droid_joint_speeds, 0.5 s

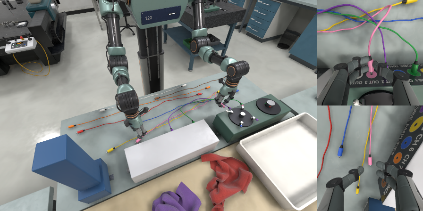R joints 25 11 77 10 -102 -26, 548 -315 940, 0 0 -100, 92 40 0, 27, tips 0 -23 145, 12 22 147, -12 22 147. L joints 27 -6 75 -5 -101 -95, 561 195 936, 1 0 -100, 11 99 0, 6, tips 0 13 145, 12 -10 145, -12 -9 145. Torso joints 861. Base. Camera 934 -335 1571, -61 22 -76, 38 93 -3

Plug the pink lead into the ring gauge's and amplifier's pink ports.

[0.00, -0.01, -0.08, -0.01, 0.07, -0.01, 0.66, 0.000, -0.016, 0.000, 0.000, 0.016, 0.000, 0.000, 0.016, 0.000, 0.00, 0.00, 0.00, 0.00, 0.00, 0.00, 1.00, 0.000, 0.000, 0.000, 0.000, 0.000, 0.000, 0.000, 0.000, 0.000, 0.000, 0.000, 0.000, 0.000]
